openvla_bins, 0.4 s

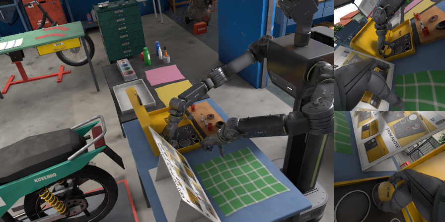R 29 166 1414, 9 81 58, -55 52 -65, 50, tips 14 9 104, 20 71 106, 5 71 106, -9 36 47, -19 36 43. L 204 179 1224, 9 81 58, 81 28 -52, 81, tips 13 9 104, 20 -88 105, 6 -88 105, -8 -34 56, -18 -33 51. Base. Camera 993, -12 -81 -57

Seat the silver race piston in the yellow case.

128 128 128 128 128 128 183 128 116 128 128 136 128 128 136 128 128 128 128 128 128 128 128 128 128 128 128 128 255 128 128 128 128 128 128 128 128 128 128 128 128 128 128 128 128 128 128
